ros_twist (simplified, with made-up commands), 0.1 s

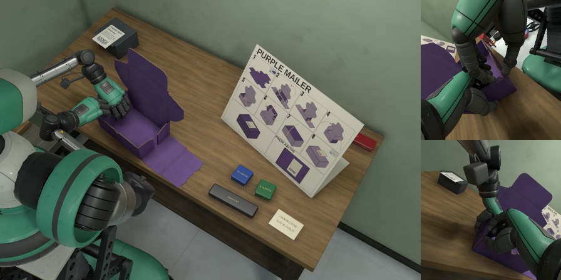R 419 104 889, 40 -3 -92, 87 -29 39, 14, tips 16 34 123, 21 62 123, 4 63 124, -13 61 122, -28 62 109. L 472 86 831, 0 -2 -100, 32 95 -2, 27, tips 15 -25 124, 20 -67 125, 4 -67 126, -13 -67 121, -27 -69 109. Base. Camera -241 -602 2103, 50 22 -84, 41 -91 0

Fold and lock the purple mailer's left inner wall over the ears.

right_twist: {linear: {x: 0.000, y: 0.000, z: 0.000}, angular: {x: 0.00, y: 0.00, z: 0.00}}
right_gripper: {position: 0.012}
right_thumb: {thumb_x: 0.000, thumb_y: 0.000, thumb_z: 0.000}
right_index: {index_x: 0.000, index_y: 0.000, index_z: 0.000}
right_middle: {middle_x: 0.000, middle_y: 0.000, middle_z: 0.000}
right_ring: {ring_x: 0.000, ring_y: 0.000, ring_z: 0.000}
right_little: {little_x: 0.000, little_y: 0.000, little_z: 0.000}
left_twist: {linear: {x: 0.000, y: 0.000, z: 0.000}, angular: {x: 0.00, y: 0.00, z: 0.00}}
left_gripper: {position: 0.026}
left_thumb: {thumb_x: 0.000, thumb_y: 0.000, thumb_z: 0.000}
left_index: {index_x: 0.000, index_y: 0.000, index_z: 0.000}
left_middle: {middle_x: 0.000, middle_y: 0.000, middle_z: 0.000}
left_ring: {ring_x: 0.000, ring_y: 0.000, ring_z: 0.000}
left_little: {little_x: 0.000, little_y: 0.000, little_z: 0.000}
cmd_vel: {linear: {x: 0.000, y: 0.000}, angular: {z: 0.00}}
